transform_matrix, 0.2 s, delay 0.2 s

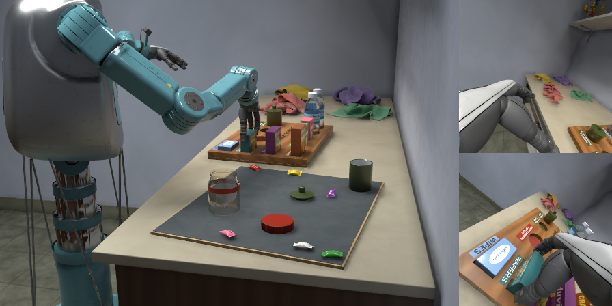R 544 -31 74, -2 1 -100, 62 79 0, 83, tips 15 -3 124, 24 96 126, 7 96 125. L 429 430 247, 71 -41 -57, -50 -86 0, 96, tips 15 12 123, 21 -106 124, 4 -106 125. Base. Camera 4 -1550 484, 29 92 -28, 95 -30 -2
right matrix: -0.786 0.618 -0.018 0.544 0.618 0.786 0.014 -0.031 0.023 0.000 -1.000 0.074; gripper: 0.083; thumb: 0.015 -0.003 0.124; index: 0.024 0.096 0.126; middle: 0.007 0.096 0.125
left matrix: 0.493 -0.503 0.710 0.429 -0.289 -0.864 -0.412 0.430 0.821 -0.002 -0.572 0.247; gripper: 0.096; thumb: 0.015 0.012 0.123; index: 0.021 -0.106 0.124; middle: 0.004 -0.106 0.125
base: 0.000 0.000 0.000

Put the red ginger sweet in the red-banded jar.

right matrix: -0.786 0.618 -0.019 0.544 0.618 0.786 0.014 -0.031 0.023 -0.001 -1.000 0.107; gripper: 0.084; middle: 0.006 0.097 0.125
left matrix: 0.493 -0.503 0.710 0.429 -0.289 -0.864 -0.412 0.430 0.821 -0.002 -0.571 0.247
